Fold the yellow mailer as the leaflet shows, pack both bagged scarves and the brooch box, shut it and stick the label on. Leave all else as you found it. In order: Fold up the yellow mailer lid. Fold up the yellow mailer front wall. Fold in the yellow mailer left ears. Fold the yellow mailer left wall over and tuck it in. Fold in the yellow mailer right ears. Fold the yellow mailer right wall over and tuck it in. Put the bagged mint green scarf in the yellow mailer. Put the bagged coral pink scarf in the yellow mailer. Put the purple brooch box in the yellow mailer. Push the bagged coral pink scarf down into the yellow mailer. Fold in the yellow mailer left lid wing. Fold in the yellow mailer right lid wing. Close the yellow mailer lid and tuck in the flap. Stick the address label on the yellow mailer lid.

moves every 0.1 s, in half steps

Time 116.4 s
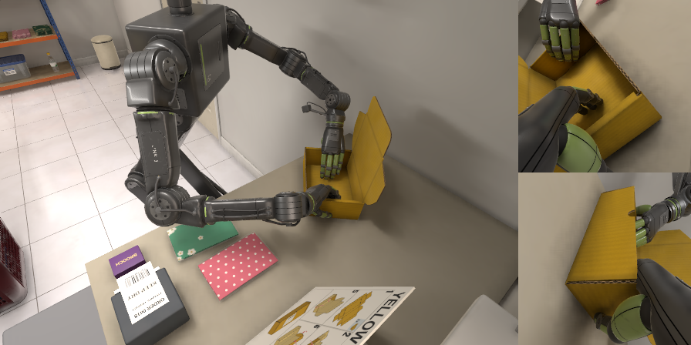C542 R551660387566575499519485597005t513537623i521556624m505558624r488561621l472563609e444630366 L559662443502600504518496598096t515515622i521391622m506389624r488390620l472393600e534605531

Rt504515495i500496499m499498500r500499500l500498500 Lm502504501
Lm501505502
hold
Ri499496498r500498499l501497499 Lm500505502
R502526496
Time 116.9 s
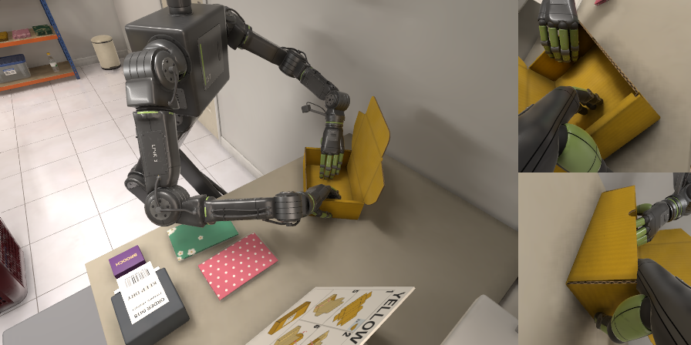C542 R551661386566575498520485597005t513537623i521556624m504559624r488562621l472564610e444630366 L559662443502600504518495598096t515515622i521391622m506389623r488390620l472393600e534605531

R502532496 Lm500506502
R502538494
R502542494l501498500
R502544492
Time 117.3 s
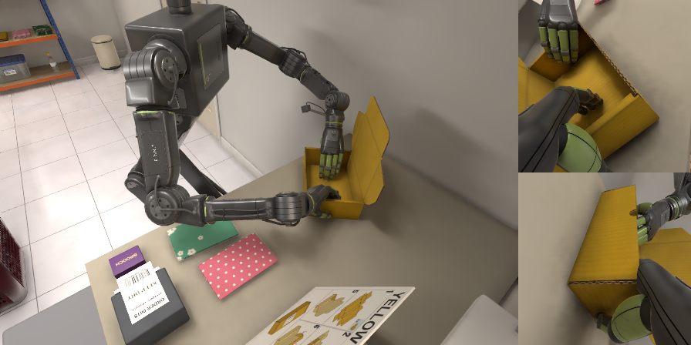C542 R551661386566575498520485597005t512537623i520556624m504559625r487562621l472564610e445630366 L558662443502600504519495598096t515515622i521391622m504389623r488390620l472393600e534605530

Lm500507503
hold
hold
R504530496500494504500t506521492i500492497m501494498l501497499 L502512506508496500500t500495502i500504502m500508502r500506501l500506504
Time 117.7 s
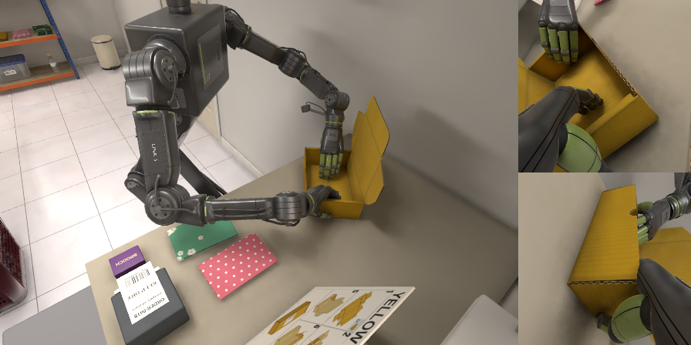C542 R551661386565576498520486597005t511538623i520556624m504559625r487562621l472564610e445630366 L558662443502600504518495598096t515515622i521392623m504389624r488390620l472393601e534605530

R504516498497490514500t506523490i500491496 L501506510508492500500
R504500500499488516500t507523490i500490496m501493497 L503500512506490502500t500495502i500504502
R504490502499488520500 L503494514506490502500t500497501i500503501r500506501l500504502
R506488504499492524500l499499500 L501488516504490500500t500497501i500503501r500506500l500504502
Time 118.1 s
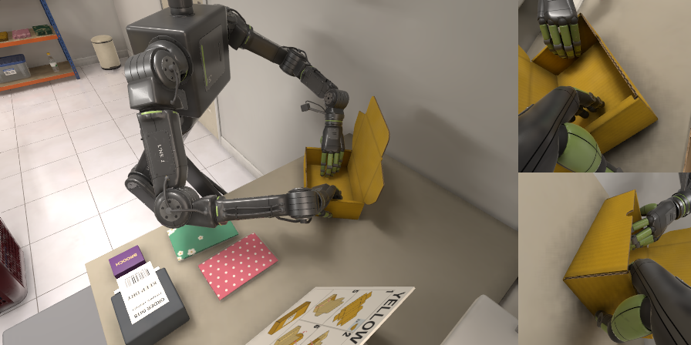C542 R551661386553585501514490599004t513539622i521557624m505559625r487561621l473563609e451627363 L559661445501600507511493599096t515510624i521397625m504395625r488399622l472402606e534605533

R504490502496498528500i499488495 L499484514502490500500t500495501i500504501m500499500r500505500l500504502
R502492504496500530500 Lt500494500i500506500r500505500l500505502
R502494502496500530500 L498494504r500505500
R502496500494500530500t504522491l500499500 Lt500496500i500504500r500505500l501504501
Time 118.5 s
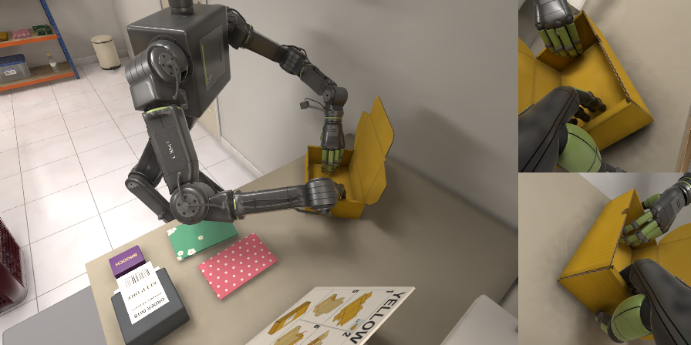C542 R552660386533594498515497599004t513539622i520558624m505559624r488561621l472562609e461622362 L559660446500600507508493599090t515503624i521403625m504393625r488405621l472408608e534604536

R504496500494500532500 Lt500495500i500505500r500505500l500509501
R504498502496500532500 L498498502t500494500i500505500r500505500l500508501
R504498502496500530500 Li500504500r500505500l500507501
R504498502494500530500 Lt500495500i500505500r500505500l500506500
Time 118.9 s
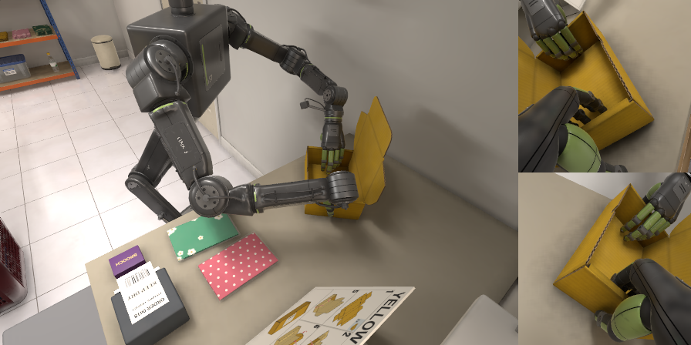C542 R552660386510599495515503599004t513539623i520558624m505558624r488560621l472561609e472618363 L559660446500600507508493599082t515497624i521409625m504393625r488412621l472417609e534604536

R498496502494500528500t502522490i500487494m500494498l500499500 L496498500t500495500i500505500r500505500
R474498501497510518500 L490498493498508500500t500495500i500505500r499505500l500504500
R446500499500520508500 L483498485498520500500t500495500i500505500r499505500l500505500
R428500496500526502500 L477498481500526498500t500496500i500505500r500505500l500505500
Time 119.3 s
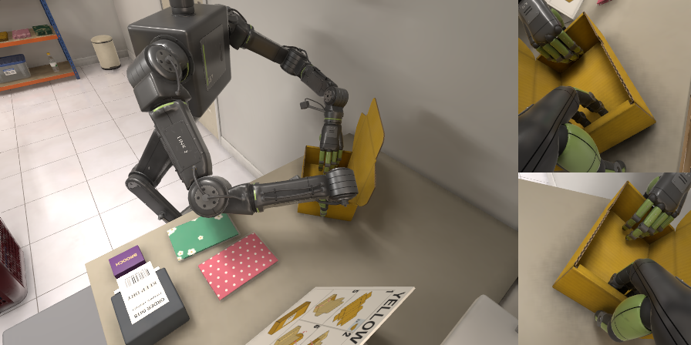C542 R545660386499600493524507597004t513539623i520558624m504559624r488560621l472561609e472617362 L557660444501600506517494598072t515491624i521415625m504393625r487418621l472424609e534604534

R422500496500528500500 L477496479500528498500t500496500i500505500r500505500l500505500
R422500498500528500500 L477498479500528500500t500496500i500505500r500505500l500505500
R424500500500528500500 L477500479500528500500t500496500i500505500r500505500l500505500
R424500500500528502500 L477500479500528500500t500496500i500505500r500505500l500505500
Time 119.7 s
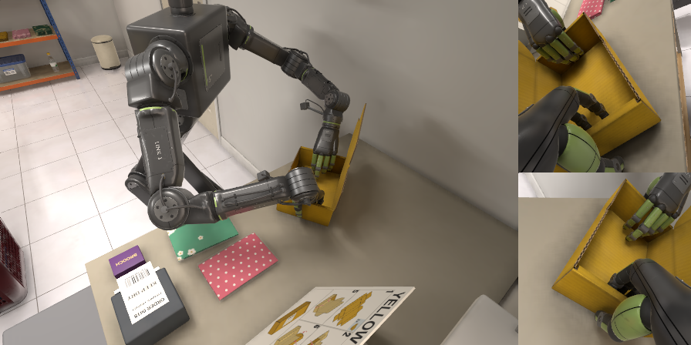C542 R528660386498600493544507590004t513539623i520558624m504559624r488560621l472561609e451620356 L552660439503600506538493592065t515487624i521422625m504393625r487424621l472430609e535604528

R424500500500528502500 L479498481500528500500t500496500i500505500r500505500l500505500
R430500500500526500500 L479498483500524500500t500496500i500505500r500505500l500505500
R438500501500522500500t501522490i500487495m500494499r500498500l500499500 L483498485500520500500t500497500i500505500r500505500l500505500
R464498502502512502500 L490498491500514500500t500502500i500505500r500505500l501505500
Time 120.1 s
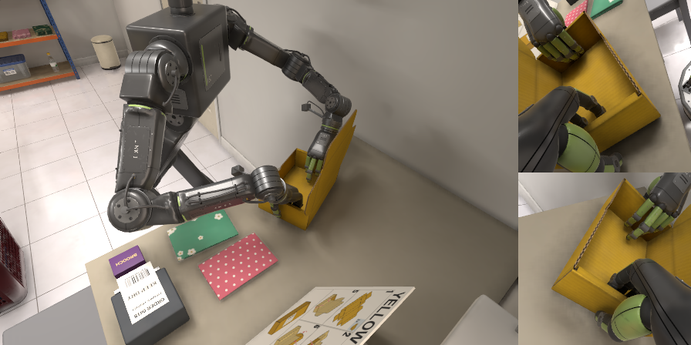C542 R513660385497600494559507580004t512539623i520558624m504559625r487560621l472560609e432617353 L548659435504600506554493584057t515482624i521428625m504393625r487430621l472436609e536604521

Li500505500r500505500l501505500
R500500502500502502500m500494498r501497499l500498500 L500498502i500505500r500505500l500505500
Li500505500r500505500l500505500
L498498502i500505500r500505500l500505500
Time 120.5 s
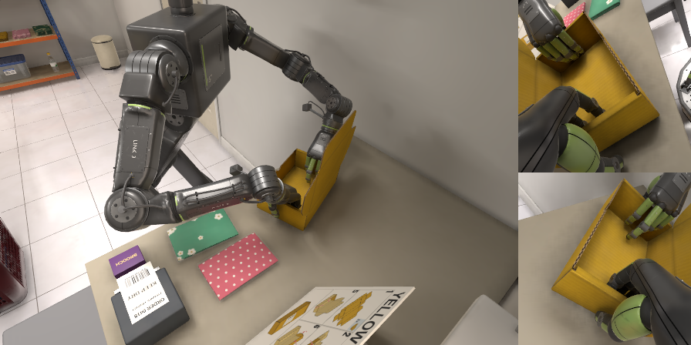C542 R513660386497600494560507580004t512539623i521558624m504559625r488560621l472560609e430617352 L548659435503600506555493583057t515485624i521434625m504393625r487437621l472443609e536604520

Li500505500r500505500l500505500
Li500505500r500505500l500501500
Rt501522490l501498499 Li500505500r500505500
Li500506500r500505500
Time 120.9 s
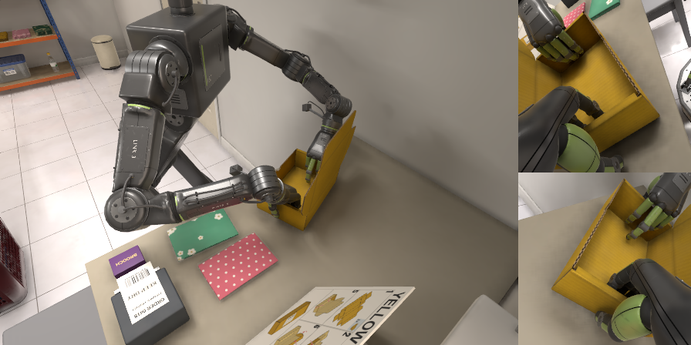C542 R513660386497600494560507580004t512539623i521558624m504559625r488560621l473559609e430617352 L548659435503600506555493583054t515485624i521440626m504393625r487442622l472444610e536604520

Li500506500r500505500
Li500506500r500500499
Rl501499500 Lr500499499
Lt500492499i500504498m500502500r500480500l500478500
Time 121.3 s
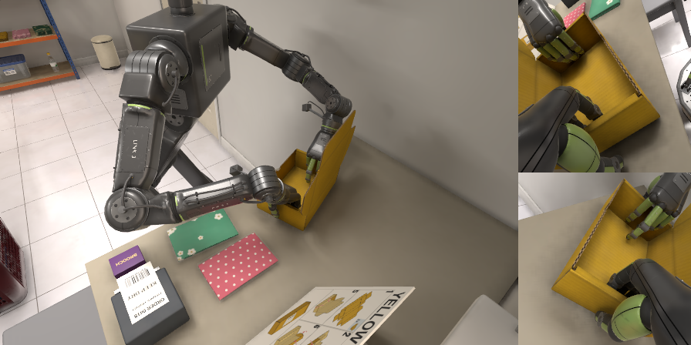C542 R513660386496600494560507580004t512539623i521558624m504559625r488560621l473560609e430617352 L548659435503600506555493583052t515485624i521444626m504393625r487442621l472443610e536604520

Lt501483498i500508496m500505501
Lt502474494i499513494m500507501
Lt502476493i499514493m500507501
Lt501481494i499515494m500509500r501505499l501500500
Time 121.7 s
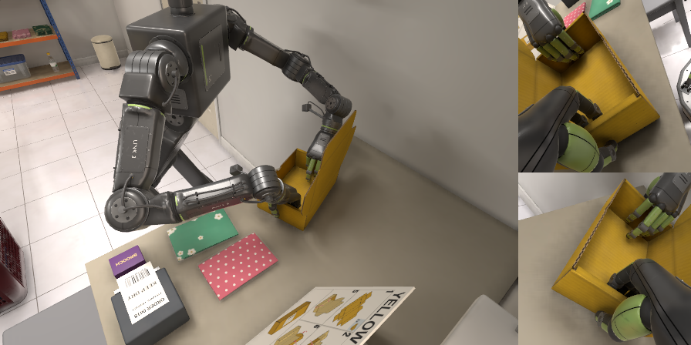C542 R513660386497600494560507580004t512539623i521558624m504559625r488560621l473560609e431617352 L548660435503600506555493584028t516466621i520446625m504400626r487424622l472422609e536604520

Rt500520491l500499500 Lt501485495i500515495m500507500r501505499
Rt500510496i500494498m500497499r500499500 Lt501494498i500509498m500501500r500501500
Rt500499500i500501500m500501500r500501500l500501500 Lt500502500i499501499m500494500r499496501l499499500
Rt500498500i500503500m500502500r500502500l500502500 Lt499504500i498498499m500492500r499493501l499497500
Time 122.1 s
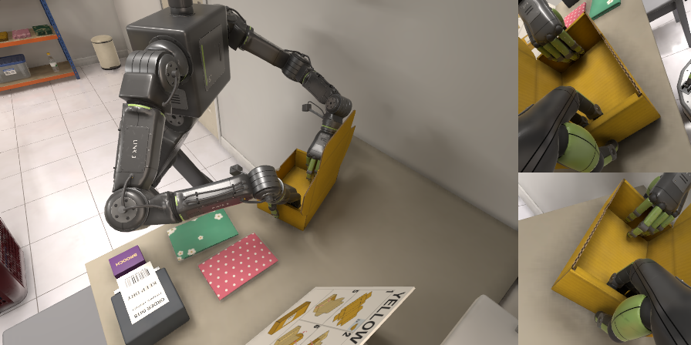C542 R513660386496600494560507580007t512538623i521559625m504560625r488561621l473560609e430617352 L548660435503600506554493584029t517467621i521445626m504401626r487426622l473423610e536604520

Rt500496500i500504500m500504500r500504500l500503500 Lt499505500i499495499m500492500r500493500l499495500
Rt501486500i500512500m500512500r500512500l500509500 Li499498499m500498500l500497500
Rt502482501i500516501m500513500l499515500 Lm500503500
Ri500511500m500512500r500510500l500513500 Lm500507500
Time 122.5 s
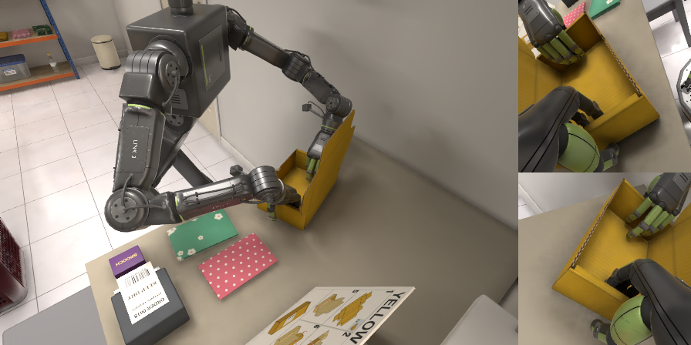C542 R513660385496600494560507580034t513523624i521573625m504572625r488572621l472573610e431617352 L548660435503600506554493584036t516471621i520442625m504399626r487420622l472419610e536604520

Rt502493501i500505500m500505500l500508500 Lm500509500
Lt500507502i500492501m500509500
Rt501499500 Lt499511503i500482501m500509500
Lt499511502i501481500m500509499l500499500
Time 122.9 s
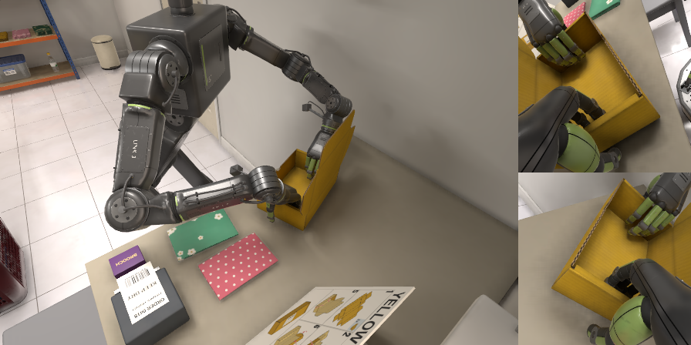C542 R513660385496600494560507580041t515519624i521575625m504576625r488576621l473577610e431617352 L548660435503600506555493584044t515479624i520430626m504410626r487420622l472419610e536604520

Lt499508501i501487500m500509500
Lt500505500m500509500
hold
hold
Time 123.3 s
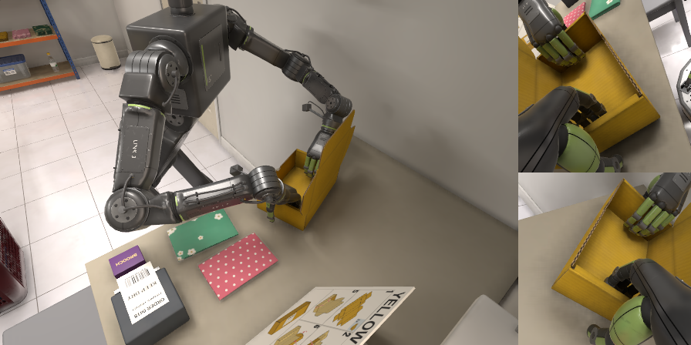C542 R513660385496600494560507580042t515519624i521575625m504576625r488576621l473577610e431617352 L548660435503600506555493584049t515485624i521421626m504420626r487420622l472418610e536604520

hold
R498480502 L498480502e508486504
R498450502 L498452502
R500424502 L500426504
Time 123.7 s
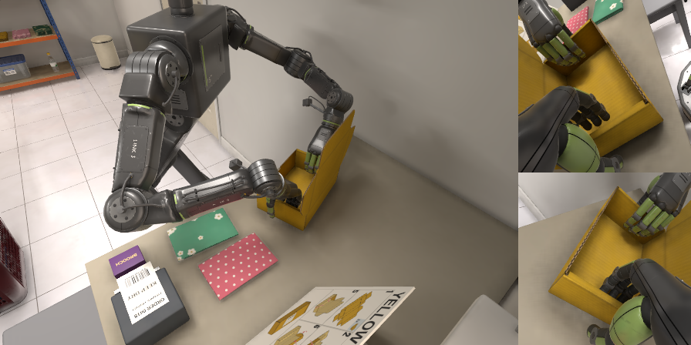C542 R513653385496600494560507580042t515519624i521575625m504576625r488576621l473577610e431616351 L548653435504600506554493584049t515485624i521421626m504421626r487420622l472418610e537602521

R500412502 L498412504
R498414502 L500412504
R498424502 L500424502
R498448502 L498450502
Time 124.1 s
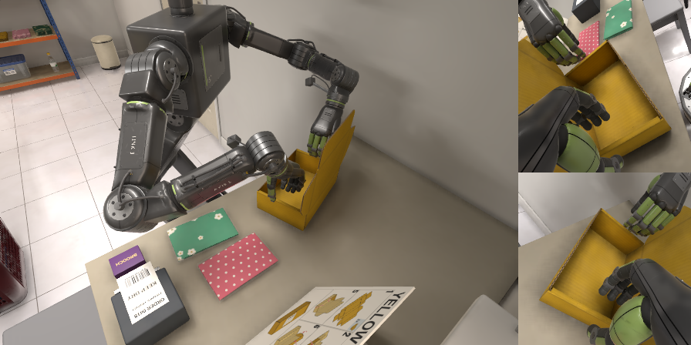C542 R513636385496600494560507580042t515519624i521575625m504576625r488576621l473577610e435610347 L548636435504600506554493584049t515485624i521421626m504421626r487420622l472418610e540594522

R498478502 L496480502
L498494502
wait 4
R498496504
hold
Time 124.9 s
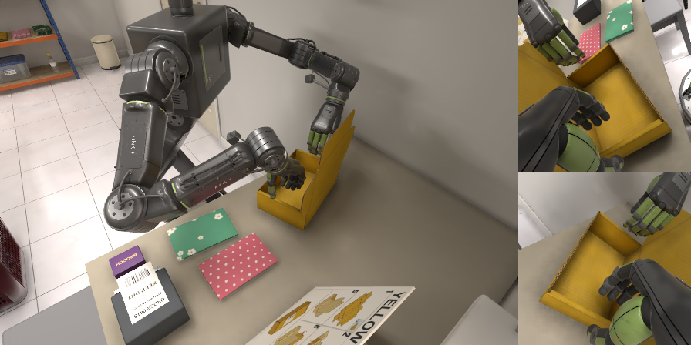C542 R513635386496600494560507580042t515519624i521575625m504576625r488576621l473577610e436609346 L548635435504600506554493584049t515485624i521421626m504421626r487420622l472418610e541593522

hold
hold
B497501495
B489503483
B478505467
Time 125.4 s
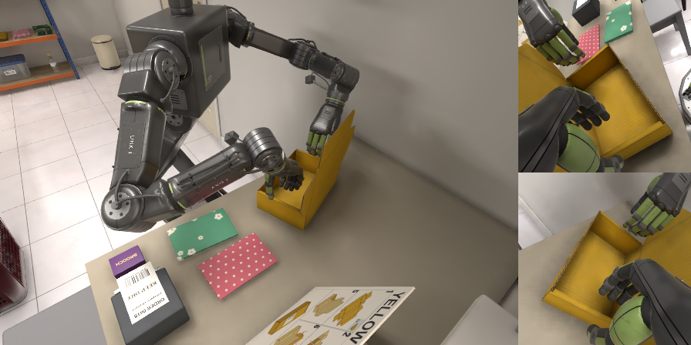C542 R510635385495600494562507578042t515519624i521575625m504576625r488576621l473577610e432609347 L546635433503600506556493582049t515485624i521421626m504421626r487420622l472418610e540593521

L492494506 B467508453
R490494505 B460511442
B456512435
B454513432
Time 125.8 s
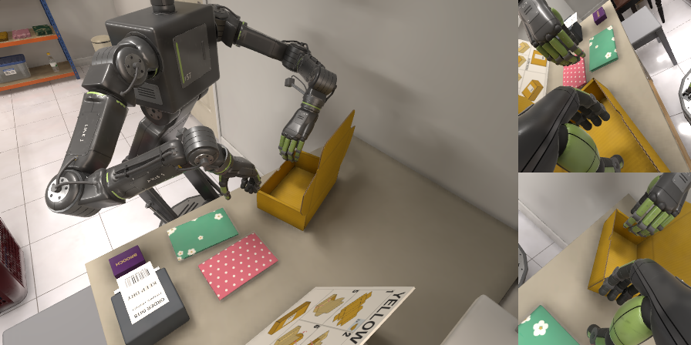C542 R479635384495600495574507567042t515519624i521575625m504576625r488576621l473577610e396609359 L523634426505600505569493572049t515485624i521421626m504421626r487420622l472418610e533593513

B456513434
B460511441
B467509451
B476506464
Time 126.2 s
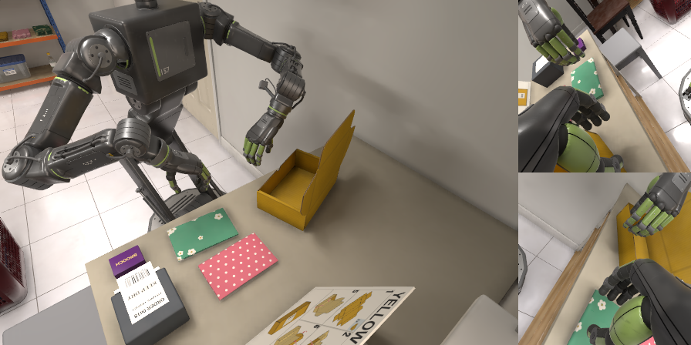C542 R448635389494600496585507552042t515518624i521575625m504576625r488576621l473577610e363609379 L499634422506600504581493558049t515485624i521421626m504421626r487420622l472418610e524593505

B487504479
hold
hold
hold
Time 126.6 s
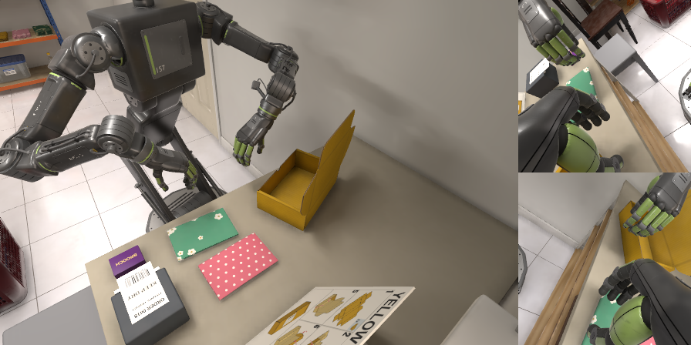C542 R443635390494600496587507549042t515518624i521575625m504576625r488576621l473577610e356609384 L494634421506600504583493555049t515485624i521421626m504421626r487420622l472418610e522593504

hold
hold
hold
hold
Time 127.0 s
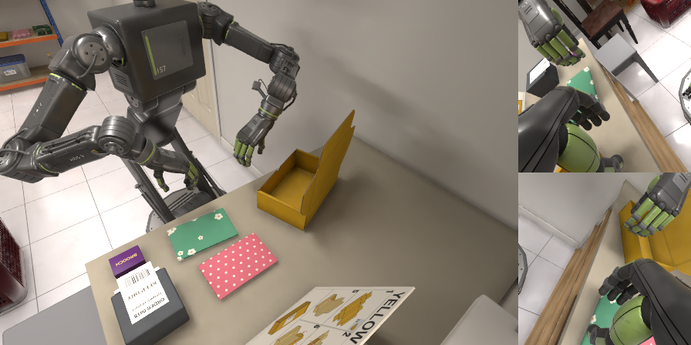C542 R443635390494600496587507549042t515518624i521575625m504576625r488576621l473577610e356609384 L494634421506600504583493555049t515485624i521421626m504421626r487420622l472418610e522593504

hold
hold
hold
R508496492502516502500 L521494525498484500500
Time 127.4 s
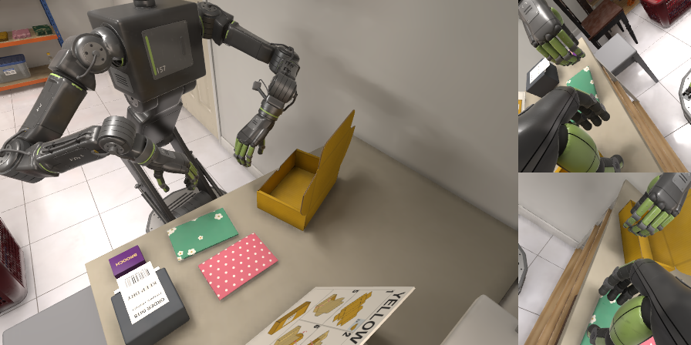C542 R443635390494600496587507549042t515518624i521575625m504576625r488576621l473577610e356609384 L495635421505600504583493555049t515485624i521421626m504421626r487420622l472418610e522593504

R517496483502534502500 L543490548496466502500
R525496477502546504500 L561490563494456504500
R529496474504550504500 L566490570494452504500
R530498470504552504500 L568488572494450502500
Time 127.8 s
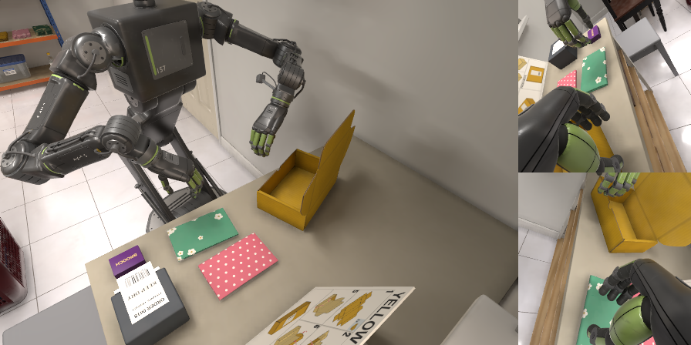C542 R448635385490600501598509520042t515518624i521575625m504576625r488576621l473577610e360611384 L507633433503600501562497578049t515485624i521421626m504421626r487420622l472418610e527594524

R528498467504554504500 L566488570494448502500
R528496467504554504500 L566490570494448502500
R528496469504552504500 L566490570494450502500e493478598
R528496469504552504500 L568488570494450504500
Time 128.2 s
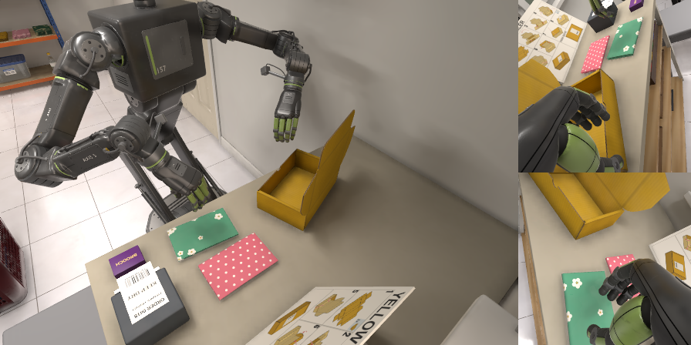C542 R454635377489599509597513480042t515518624i521575625m504576625r488576621l473577610e367613383 L522631448502600497527502596049t515485624i521421626m504421626r487420622l472418610e526591547

R528498469504552504500 L568488570494450504500
R528498469502552504500 L566490572496450502500
R526498469502552506500 L564490568496450502500
R526496469504554506500 L557490561494454502500
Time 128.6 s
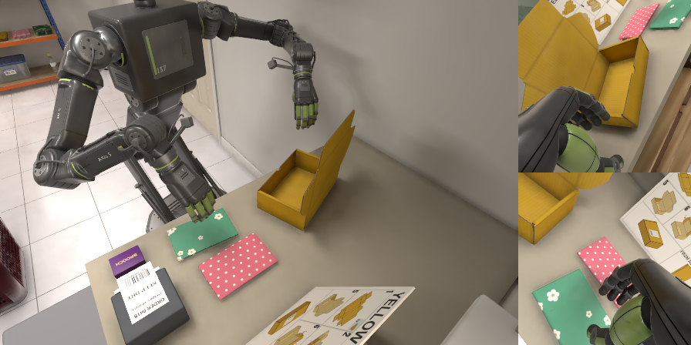C542 R461635370490598516581517444042t515518624i521575625m504576625r488576621l473577610e377615383 L537629463502600493489507599049t515485624i521421626m504421626r487420622l472418610e522586565

R526498469504552504500 L545492549496464502500
R526504471504550504500 L527494527498480502500
R523514473504546504500 L508496508
R515542481502530502500
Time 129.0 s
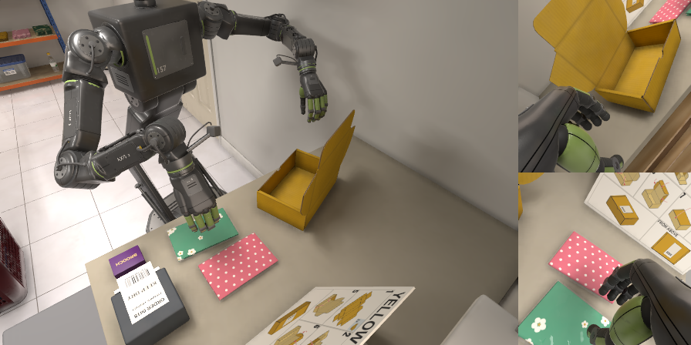C542 R467636364494597523554522419042t515518624i521575625m504576625r488576621l473577610e388616383 L544628470502600491472509595049t515485624i521421626m504421626r487420622l472418610e519583571

R507570488500516500500
R500578496
R496566500
R496538502498500500500
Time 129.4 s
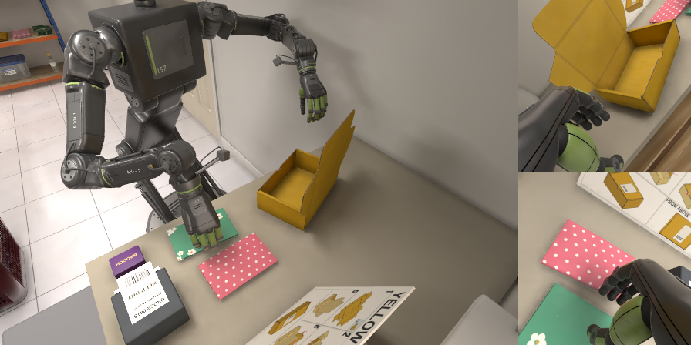C542 R468651363495597523548523415042t515518624i521575625m504576625r488576621l473577610e387621387 L543628470502600491472509596049t515485624i521421626m504421626r487420622l472418610e519583571

hold
R500498500
hold
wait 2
R496498500
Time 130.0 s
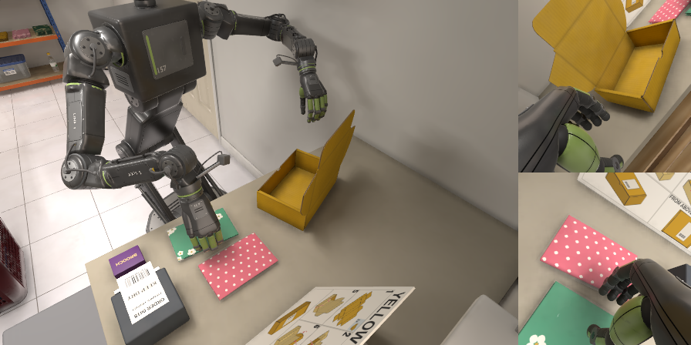C542 R468653363495597523548522415042t515518624i521575625m504576625r488576621l473577610e386622388 L543628470502600491472509596049t515485624i521421626m504421626r487420622l472418610e519583571

R496496498 L496498498
hold
hold
hold
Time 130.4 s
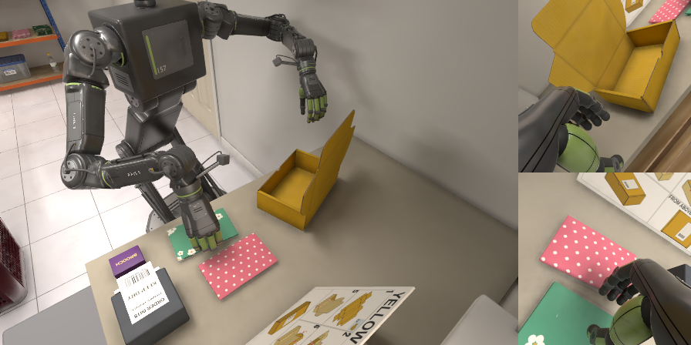C542 R468653362495597523548522415042t515518624i521575625m504576625r488576621l473577610e386622388 L543628469502600491472509596049t515485624i521421626m504421626r487420622l472418610e519583571

R496518502
R496536502
R494536506
R489524511500498500500
